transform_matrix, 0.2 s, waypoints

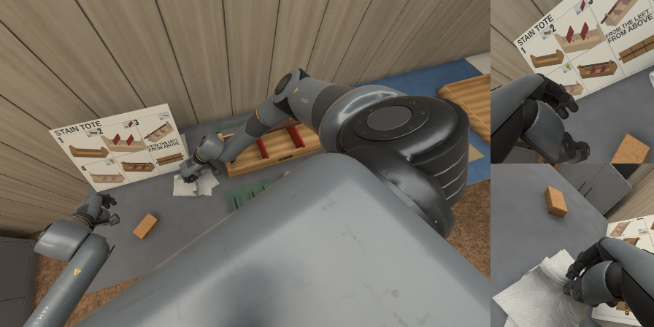R 481 -46 60, 4 -2 -100, 30 95 0, 0, tips 19 49 122, 25 63 123, 6 52 126, -13 40 58. L 466 233 197, 0 -1 -100, -100 7 0, 46, tips 17 -16 123, 26 -78 125, 6 -78 124, -13 -40 66. Base. Head -36 64. Camera 100 -36 847, 35 -26 -90, -58 -81 0
right matrix: -0.954 0.298 0.035 0.481 0.297 0.955 -0.016 -0.046 -0.038 -0.005 -0.999 0.060; gripper: 0.000; thumb: 0.019 0.049 0.122; index: 0.025 0.063 0.123; middle: 0.006 0.052 0.126; ring: -0.013 0.040 0.058
left matrix: -0.066 -0.998 -0.001 0.466 -0.998 0.066 -0.014 0.233 0.014 0.000 -1.000 0.197; gripper: 0.046; thumb: 0.017 -0.016 0.123; index: 0.026 -0.078 0.125; middle: 0.006 -0.078 0.124; ring: -0.013 -0.040 0.066
base: 0.000 0.000 0.000
head: -0.625 1.119

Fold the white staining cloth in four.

right matrix: -0.954 0.297 0.035 0.483 0.297 0.955 -0.016 -0.039 -0.038 -0.005 -0.999 0.037; thumb: 0.023 0.080 0.103; index: 0.024 0.049 0.119; middle: 0.006 0.031 0.113; ring: -0.013 0.043 0.056
left matrix: -0.076 -0.997 -0.005 0.466 -0.997 0.076 -0.015 0.233 0.015 0.003 -1.000 0.196; gripper: 0.047; index: 0.026 -0.079 0.125; ring: -0.014 -0.041 0.066
